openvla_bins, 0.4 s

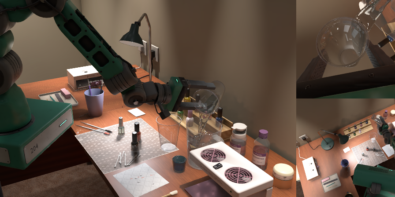R 194 -7 1195, 92 5 39, -29 75 60, 77. Camera 713, -1 -91 -40

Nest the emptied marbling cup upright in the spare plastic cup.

124 129 119 156 136 117 171
